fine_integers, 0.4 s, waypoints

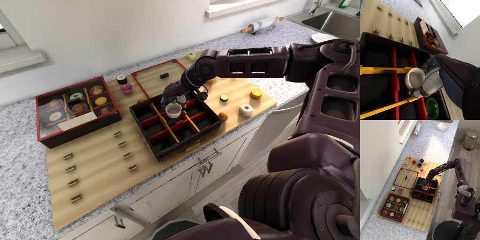R 450 -221 1003, 0 0 -100, 64 77 0, 34, tips 13 8 105, 12 71 105, 6 37 56, -8 35 50, -18 34 45. Base. Camera 115 -43 1419, 53 -32 -79, -52 -85 0
44968,-22145,100293,10736,29511,44,3368,1293,765,10467,1250,7127,10522,564,3658,5566,-830,3484,4975,-1835,3448,4491,0,0,0

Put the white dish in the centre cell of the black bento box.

44859,-22223,97477,10741,29509,40,1900,1262,1366,10444,1256,6582,10505,563,3659,5557,-834,3488,4969,-1812,3453,4478,-2,-16,1
